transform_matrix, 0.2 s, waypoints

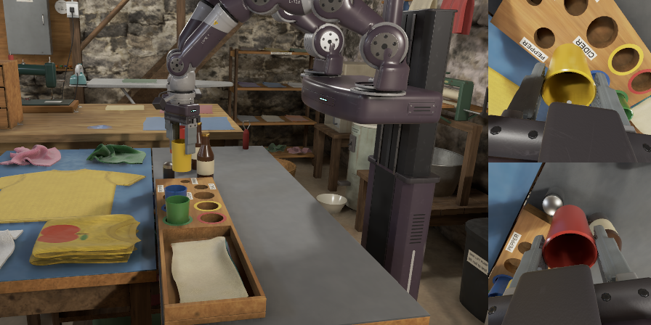R 517 -201 173, 0 0 -100, -71 -71 0, 58. L 518 -16 173, 0 0 -100, -56 83 0, 58. Base. Camera 607 1198 486, -20 -94 -28, -98 20 3
right matrix: 0.705 -0.709 0.002 0.517 -0.709 -0.705 -0.001 -0.201 0.002 -0.001 -1.000 0.173; gripper: 0.058
left matrix: -0.829 -0.560 -0.002 0.518 -0.560 0.829 0.001 -0.016 0.001 0.002 -1.000 0.173; gripper: 0.058
base: 0.000 0.000 0.000

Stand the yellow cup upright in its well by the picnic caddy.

right matrix: 0.708 -0.707 0.005 0.517 -0.707 -0.708 0.001 -0.202 0.003 -0.004 -1.000 0.173; gripper: 0.055
left matrix: -0.823 -0.567 -0.006 0.518 -0.567 0.823 0.002 -0.016 0.003 0.005 -1.000 0.174; gripper: 0.055
base: 0.000 0.081 -0.002
